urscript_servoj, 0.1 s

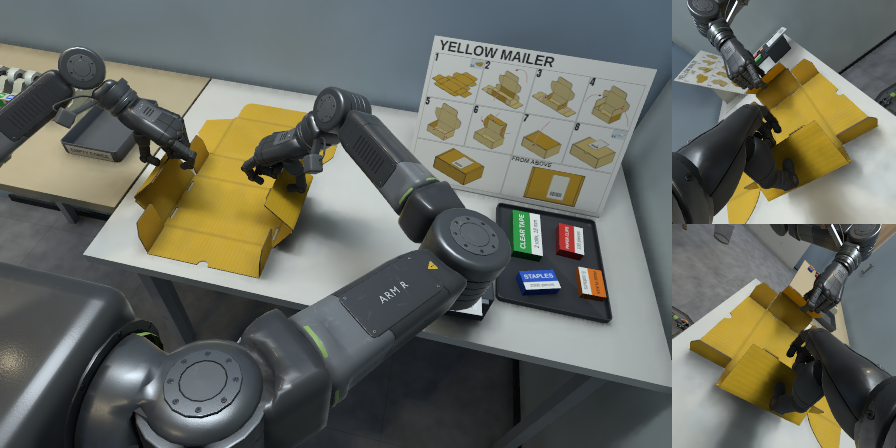R joints 80 41 -77 86 111 -65 -53, 505 -109 96, 0 8 -100, 0 100 8, 28, tips 16 17 106, 16 76 108, 6 45 75, -10 40 66, -21 39 60. L joints 61 31 -44 85 89 -85 -49, 506 101 97, 0 -8 -100, 0 100 -8, 28, tips 16 -17 107, 17 -76 108, 6 -44 75, -10 -40 66, -21 -39 60. Torso joints 254. Base. Camera -53 -335 712, 63 12 -77, 22 -97 3
servoj([1.4026, 0.7116, -1.3513, 1.4987, 1.9349, -1.1309, -0.9207]) # right
rq_move(180) # right
set_thumb([0.016, 0.017, 0.106]) # right
set_index([0.016, 0.076, 0.108]) # right
set_middle([0.006, 0.045, 0.075]) # right
set_ring([-0.010, 0.040, 0.066]) # right
set_little([-0.021, 0.039, 0.060]) # right
servoj([1.0597, 0.5336, -0.7701, 1.4905, 1.5585, -1.4756, -0.8519]) # left
rq_move(180) # left
set_thumb([0.016, -0.017, 0.107]) # left
set_index([0.017, -0.076, 0.108]) # left
set_middle([0.006, -0.044, 0.075]) # left
set_ring([-0.010, -0.040, 0.066]) # left
set_little([-0.021, -0.039, 0.060]) # left
set_torso([0.254])
set_base([0.000, 0.000, 0.0000])

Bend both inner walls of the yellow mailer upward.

servoj([1.4241, 0.6630, -1.3855, 1.4966, 1.9261, -1.0918, -0.8776]) # right
rq_move(188) # right
set_thumb([0.017, 0.019, 0.106]) # right
set_index([0.016, 0.076, 0.107]) # right
set_middle([0.006, 0.043, 0.074]) # right
set_ring([-0.010, 0.041, 0.066]) # right
servoj([1.0707, 0.4830, -0.7914, 1.4849, 1.5292, -1.4545, -0.8139]) # left
rq_move(185) # left
set_thumb([0.016, -0.019, 0.106]) # left
set_ring([-0.011, -0.040, 0.066]) # left
set_torso([0.253])
set_base([0.000, 0.000, -0.0001])
